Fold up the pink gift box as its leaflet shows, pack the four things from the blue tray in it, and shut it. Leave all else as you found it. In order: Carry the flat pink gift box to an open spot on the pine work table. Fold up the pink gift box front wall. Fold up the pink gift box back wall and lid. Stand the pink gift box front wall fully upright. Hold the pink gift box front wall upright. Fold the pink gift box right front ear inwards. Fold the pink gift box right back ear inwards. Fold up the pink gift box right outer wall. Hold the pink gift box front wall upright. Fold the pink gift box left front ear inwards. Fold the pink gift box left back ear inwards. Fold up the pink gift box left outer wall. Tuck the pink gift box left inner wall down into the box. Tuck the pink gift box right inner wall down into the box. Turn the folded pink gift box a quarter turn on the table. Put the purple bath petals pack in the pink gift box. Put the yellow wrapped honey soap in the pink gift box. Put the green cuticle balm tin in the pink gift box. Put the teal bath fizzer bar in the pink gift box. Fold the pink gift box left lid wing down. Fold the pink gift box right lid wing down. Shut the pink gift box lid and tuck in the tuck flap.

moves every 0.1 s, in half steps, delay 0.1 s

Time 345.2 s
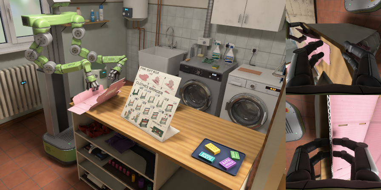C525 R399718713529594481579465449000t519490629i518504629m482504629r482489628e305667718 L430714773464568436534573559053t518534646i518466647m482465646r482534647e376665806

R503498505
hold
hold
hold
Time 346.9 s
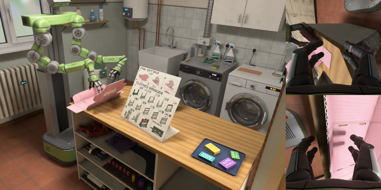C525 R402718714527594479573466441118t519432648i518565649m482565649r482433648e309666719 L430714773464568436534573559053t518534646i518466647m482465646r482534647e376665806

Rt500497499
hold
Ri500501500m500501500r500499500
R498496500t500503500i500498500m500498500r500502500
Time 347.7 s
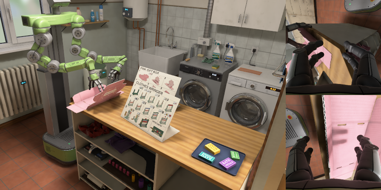C525 R402711714522596483575473440126t519429647i518571647m482571647r482430647e314661718 L430714773464568436534573559053t518534646i518466647m482465646r482534647e376665806

R513430478512474521500t500503500i500497500m500498500r500502500e561470491
R523458462507452516500t500504499i500497499m500497499r500503499
R527484453502438511500
R530492449498434508500t500503500i500498499m500498499r500502499
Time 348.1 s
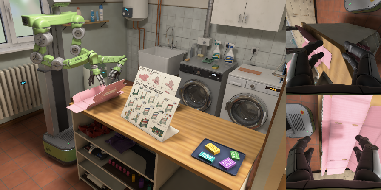C525 R406699709511599494590487459117t519433647i518566647m482566647r482434647e325657716 L430714773464568436534573559053t518534646i518466647m482465646r482534647e376665806

R530498449499432506500t500503500i500496500m500496500r500504500
R530498449499432506500t500504500i500495500m500496500r500504500
R530498449497432505500i500495500m500496500r500504500
R532496450497432505500t500503500i500496500m500496500r500504500
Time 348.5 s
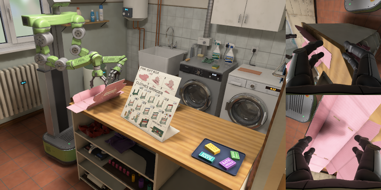C525 R412699701508600498600492500109t519437647i518562647m482563647r482437647e332656713 L430714773464568436534573559053t518534646i518466647m482465646r482534647e376665806

R531498452499432504500i500495500m500496500r500504500
R531498452499432504500t500504500i500495500m500496500r500504500
R530498449497432505500i500495500m500496500r500505500e549498472 Le502498500
R530496449497432505500t500504500i500495500m500495500r500505500
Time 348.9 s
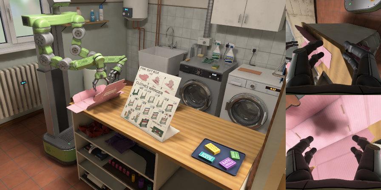C525 R420699689504600500585496553098t519442647i518556647m482558647r482443647e345654706 L430714773464568436534573559053t518534646i518466647m482465646r482534647e376664806

R529496453499434504500i500496500m500495500r500505500
R526496457499440504500t500503500m500495500r500504500
R514498473498460502500t500503500
R505498489498482500500t500504500
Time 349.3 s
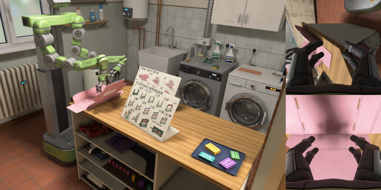C525 R426699680500600501553500585090t519445647i518552647m482552647r482448647e353652701 L430714773464568436534573559053t518534646i518466647m482465646r482534647e376664806

Rt500501500i500496500m500497500r500504500
Rt500505500i500490500m500490500r500510500
Rt500499500i500499500m500499500r500501500
R498498500t500501500i500503500m500503500r500497500
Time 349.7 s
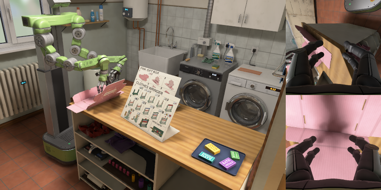C525 R426699679500600500550500587080t519450647i518546647m482546647r482454647e353652701 L430714773464568436534573559053t518534646i518466647m482465646r482534647e376664806

hold
R498496500i500503500r500497500
hold
hold
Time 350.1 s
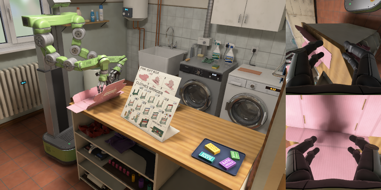C525 R426698679500600500550500587085t519449647i518550647m482550647r482450647e354652701 L430714773464568436534573559053t518534646i518466647m482465646r482534647e376664806

hold
B499500497
B493501484
B485503467
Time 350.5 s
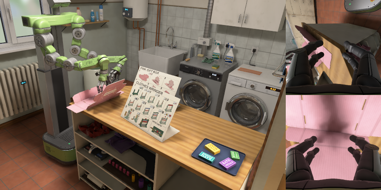C525 R425698678500600500551500586085t519449647i518551647m482550647r482449647e352652701 L429714772462568437535573558053t518534646i518466647m482465646r482534647e376664805

B479504453
B478504452
L493496503 B482503463
B491502481
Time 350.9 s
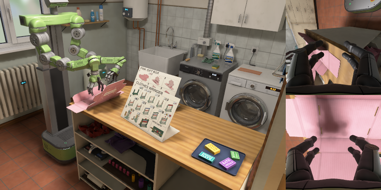C525 R406698670501600500561500579085t519449647i518551647m482550647r482449647e339652701 L422713763456568442542573554053t518534646i518466647m482465646r482534647e373664802

hold
hold
hold
hold
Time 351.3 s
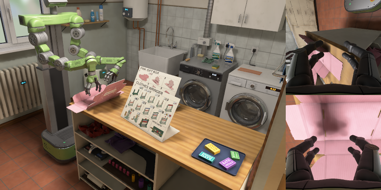C525 R405699669500600500563500578085t519449647i518551647m482550647r482449647e336652701 L423714761454568443542574553053t518534646i518466647m482465646r482534647e374664801

hold
hold
hold
hold
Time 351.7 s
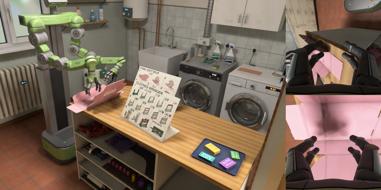C525 R404698669501600500563500578085t519449647i518551647m482550647r482449647e335652701 L421713762455568442543573553053t518534646i518466647m482465646r482534647e373664802

hold
hold
L485482476500512492500t500499500m500501500
Re502502498 L471464448498524481500i500502500m500502500r500499500e482478481
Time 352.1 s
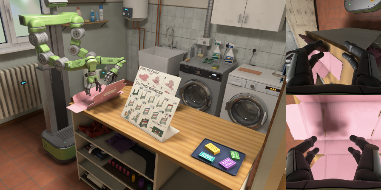C525 R405698669500600500563500578085t519449647i518551647m482550647r482449647e336652701 L421713760454569444545573552053t518534646i518466647m482465646r482534647e373664801

L459448421498536471500t500496499i500506499m500506499r500494499
L453442407498546465500t500498500i500502500m500502500r500498500
L453448409499554459500t500496499i500505499m500505499r500495499
R498504500 L457460420498558456500t500492499i500511498m500511498r500489498
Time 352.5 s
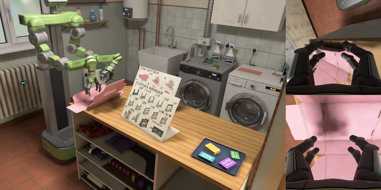C525 R404698669500600500563500578085t519449647i518551647m482550647r482449647e336652701 L414704745456578455571561536047t518531646i518469646m482469646r482531646e368661797

R498526500 L457474435496558456500t500499500i500502500m500502500r500498500
R498548500 L459482446496558456500t500496500i500506499m500506499r500494499
R498566500 L460488452498558456500t500502501i500495501m500496501r500505501
R498574500 L461490454498558456500i500498501m500498501r500502501
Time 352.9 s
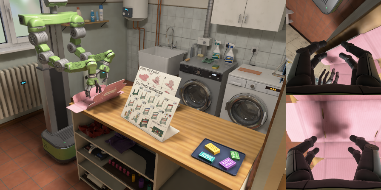C525 R404705669500600500563500578085t519449647i518551647m482550647r482449647e335655701 L406699732468590470594534499035t518526646i518476645m482476645r482524645e364662792

R498574498 L461492456498558456500i500497501m500497501r500503501
R498564498 L461494456498558456500
R498546500 L462498459498556456500t500496499i500505499m500505499r500495499
R498532502 L468502460497552460500t500498500i500501500m500501500r500499500
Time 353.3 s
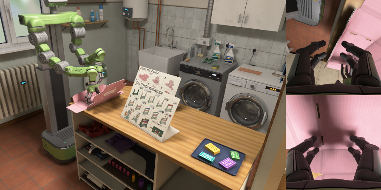C525 R404720668500600500563500578085t519449647i518551647m482550647r482449647e335660701 L399698723487597479591503459040t518528646i518473646m482473646r482527646e360668788

R498524502 L483524465496538470500t500496499i500505499m500505499r500495499
R498526502 L498546471498524483500t500492498i500512497m500512497r500488497
R498526502 L514562476t500499500i500501500m500501500r500499500
R496526501m500501500 L523562479500502498500t500503502i500496502m500496502r500504502
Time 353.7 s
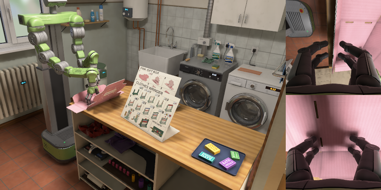C525 R405722668501600499562500578085t519449647i518550646m482550647r482449646e335661701 L397706716501598479577486438024t518521645i518482644m482482644r482518644e358678785

L530538478t500504502i500493502
R496526501 L535508473m500496501
L538492470501500496500
Ri500501501r500501501 L538490468501500494500
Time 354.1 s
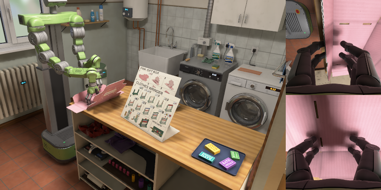C525 R405722668501600499562500578085t519449647i518551646m482550646r482449646e335661701 L402710712501598480577486438035t518525647i518475647m482474647r482525647e360679783

Rm500502500 L539496466502498492500
L541504464502498490500
L539514466503498488500m500502500
L536522469503498488500i500504500
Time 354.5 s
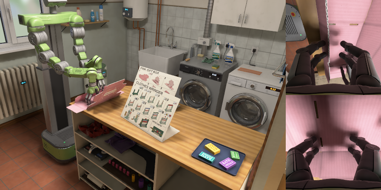C525 R405722668501600499563500578085t519449647i518551646m482550646r482449646e335661701 L411710704508598482577482438038t518525647i518471647m482473647r482525647e366676774

L530528474502498492500
Ri500501502r500501502 L525534479501498494500i500506499m500502500
L520538484i500509499m500503500
L518546486498500498500i500513499m500507500
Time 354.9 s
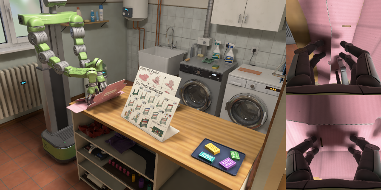C525 R405721668502600499563499578085t519449647i518551647m482552646r482448647e335660701 L416714701512598484576481439044t518525647i518466647m482469647r482525647e368675770

Rm500499500r500502501 L515544489i500515499m500508500
Li500516499m500509500
Li500517499m500510501
Rr500504501 Li500518499m500510501
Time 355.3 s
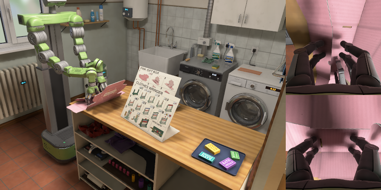C525 R404721668502600499563499578086t519449647i518552647m482551646r482447647e335661701 L416714700512598485576481438041t518525647i518468646m482471645r482525647e369675769

Rr500504500 L508538494i500519499m500511501
Rr500505500 L507524495495502497500i500520498
Ri500499500 L504508499495506497500i500520498m500511501
Ri500499500m500498500r500504500 L497494503494506499500i500518498m500509501
